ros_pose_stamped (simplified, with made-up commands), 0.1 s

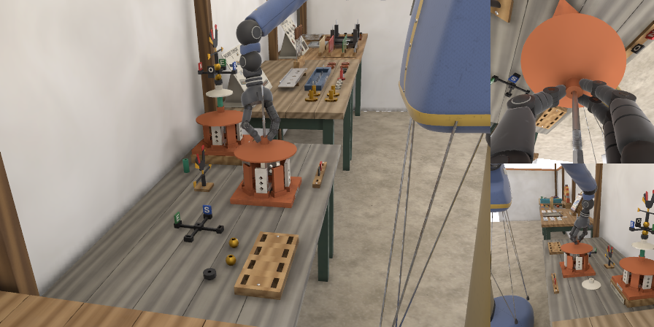R 597 -352 222, -16 26 -95, -90 -43 3, 19, tips 0 -21 176, 15 21 178, -15 20 178. Base. Camera 326 1248 784, 19 -91 -38, -98 -18 -6
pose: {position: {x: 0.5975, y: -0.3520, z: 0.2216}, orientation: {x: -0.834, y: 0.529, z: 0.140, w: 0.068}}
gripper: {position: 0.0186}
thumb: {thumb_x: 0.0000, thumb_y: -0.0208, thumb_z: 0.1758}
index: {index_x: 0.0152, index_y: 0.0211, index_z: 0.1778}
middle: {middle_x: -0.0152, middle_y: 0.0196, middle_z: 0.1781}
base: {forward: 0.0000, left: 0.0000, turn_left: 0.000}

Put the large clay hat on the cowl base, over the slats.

pose: {position: {x: 0.5977, y: -0.3527, z: 0.1980}, orientation: {x: -0.834, y: 0.530, z: 0.139, w: 0.071}}
gripper: {position: 0.0037}
thumb: {thumb_x: 0.0000, thumb_y: 0.0036, thumb_z: 0.1644}
index: {index_x: 0.0152, index_y: -0.0009, index_z: 0.1688}
middle: {middle_x: -0.0152, middle_y: -0.0005, middle_z: 0.1700}
